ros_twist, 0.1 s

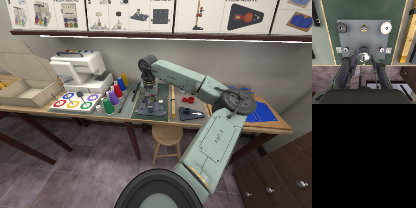R 695 65 74, 0 0 -100, -5 -100 0, 39. Camera 238 5 513, 72 4 -69, 6 -100 0

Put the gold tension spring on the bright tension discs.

twist: {linear: {x: 0.000, y: 0.000, z: 0.105}, angular: {x: 0.00, y: 0.00, z: 0.00}}
gripper: {position: 0.039}
